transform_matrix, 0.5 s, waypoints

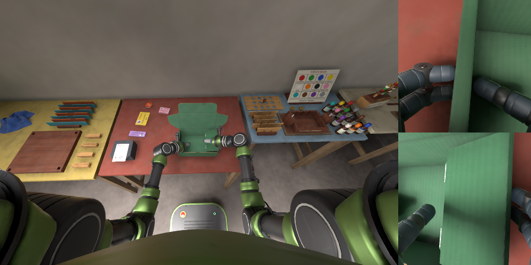R 531 -87 80, 48 28 -83, 13 -96 -25, 82, tips 0 -43 146, 12 57 148, -12 57 148. L 550 115 18, 61 2 -79, 0 -100 -3, 17, tips 0 18 129, 12 -16 131, -12 -16 130. Base. Camera 98 -2 881, 53 -1 -85, -2 -100 0
right matrix: 0.867 0.128 0.481 0.531 -0.016 -0.958 0.285 -0.087 0.497 -0.255 -0.829 0.080; gripper: 0.082; thumb: 0.000 -0.043 0.146; index: 0.012 0.057 0.148; middle: -0.012 0.057 0.148
left matrix: 0.795 0.002 0.606 0.550 -0.014 -1.000 0.022 0.115 0.606 -0.026 -0.795 0.018; gripper: 0.017; thumb: 0.000 0.018 0.129; index: 0.012 -0.016 0.131; middle: -0.012 -0.016 0.130
base: 0.000 0.000 0.000

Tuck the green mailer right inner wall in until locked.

right matrix: 0.868 0.119 0.483 0.533 -0.015 -0.964 0.266 -0.095 0.497 -0.238 -0.835 0.077; gripper: 0.044; thumb: 0.000 -0.021 0.142; index: 0.012 0.035 0.149; middle: -0.012 0.036 0.150
left matrix: 0.776 0.001 0.631 0.550 -0.017 -1.000 0.022 0.115 0.631 -0.028 -0.775 0.010; index: 0.012 -0.016 0.130; middle: -0.012 -0.017 0.130
